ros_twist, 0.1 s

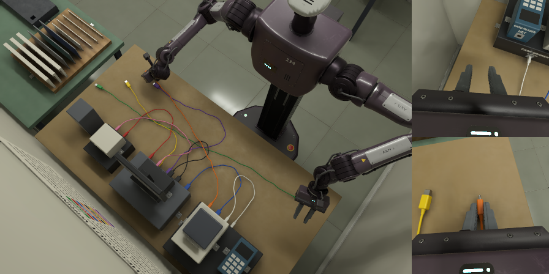R 313 -594 24, -6 -64 -76, -100 9 0, 11. L 471 390 221, 63 16 -76, 25 -97 1, 29. Base. Camera 807 233 1475, -27 -24 -93, -64 77 -1

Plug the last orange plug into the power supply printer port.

right_twist: {linear: {x: 0.160, y: 0.038, z: 0.195}, angular: {x: 0.00, y: 0.00, z: 0.63}}
right_gripper: {position: 0.000}
left_twist: {linear: {x: 0.000, y: 0.000, z: 0.000}, angular: {x: 0.00, y: 0.00, z: 0.00}}
left_gripper: {position: 0.029}
cmd_vel: {linear: {x: 0.000, y: 0.000}, angular: {z: 0.00}}
